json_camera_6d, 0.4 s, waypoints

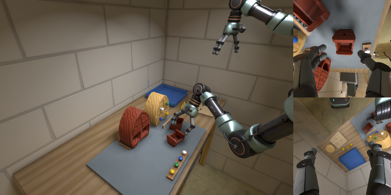R 452 -264 867, -1 88 47, -95 14 -29, 126, tips 0 -75 146, 12 74 147, -12 74 147. L 189 168 861, -43 87 24, 57 47 -68, 79, tips 0 49 145, 12 -48 147, -12 -48 146. Base. Camera 1520, 1 -88 -47
{"right": {"position": [0.452, -0.264, 0.867], "rotation": [0.322, 0.449, -0.834, -0.947, 0.142, -0.289], "gripper": 0.126, "thumb": [0.000, -0.075, 0.146], "index": [0.012, 0.074, 0.147], "middle": [-0.012, 0.074, 0.147]}, "left": {"position": [0.189, 0.168, 0.861], "rotation": [0.702, 0.158, 0.694, 0.567, 0.466, -0.680], "gripper": 0.079, "thumb": [0.000, 0.049, 0.145], "index": [0.012, -0.048, 0.147], "middle": [-0.012, -0.048, 0.146]}, "base": [0.000, 0.000, 0.000]}

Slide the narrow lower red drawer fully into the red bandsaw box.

{"right": {"position": [0.452, -0.264, 0.867], "rotation": [0.322, 0.448, -0.834, -0.947, 0.142, -0.289], "gripper": 0.126, "thumb": [0.000, -0.075, 0.146], "index": [0.012, 0.074, 0.147], "middle": [-0.012, 0.074, 0.147]}, "left": {"position": [0.203, 0.169, 0.867], "rotation": [0.648, 0.106, 0.754, 0.651, 0.437, -0.621], "gripper": 0.080, "thumb": [0.000, 0.049, 0.145], "index": [0.012, -0.048, 0.147], "middle": [-0.012, -0.048, 0.146]}, "base": [0.000, 0.000, 0.000]}
